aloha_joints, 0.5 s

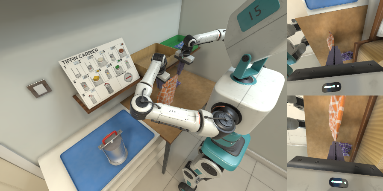R joints 118 35 -103 103 -75 85 -25, 471 -143 312, 16 0 -99, 99 0 16, 2. L joints 105 38 -87 104 -78 81 155, 470 87 316, 15 -26 -95, 99 0 16, 2. Torso joints 401. Base. Camera 30 641 900, 54 -49 -69, -70 -71 -5
[1.826, 0.670, -1.519, 1.809, -1.360, 1.421, 2.713, 0.02, 2.059, 0.619, -1.796, 1.794, -1.315, 1.488, -0.442, 0.02, 0.401, 0.000, 0.000, 0.000]

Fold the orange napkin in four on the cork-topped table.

[1.760, 0.711, -1.564, 1.873, -1.487, 1.331, 2.720, 0.02, 1.999, 0.644, -1.840, 1.864, -1.447, 1.390, -0.390, 0.02, 0.401, 0.000, 0.000, 0.000]
